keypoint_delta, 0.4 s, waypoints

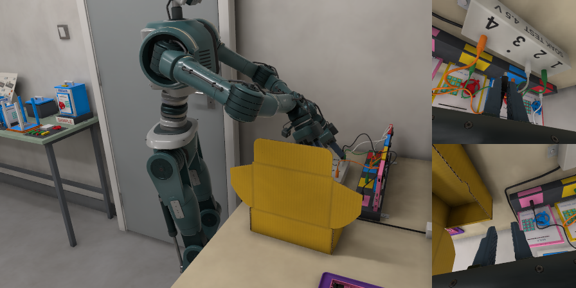R 313 498 1035, 42 82 -40, 60 8 79, 23. L 430 558 1217, 62 78 -4, 10 -3 100, 10. Base. Camera 676, -2 38 93, 100 6 0

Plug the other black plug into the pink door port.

R481507500498503503497503503 L494528502502497486504496506
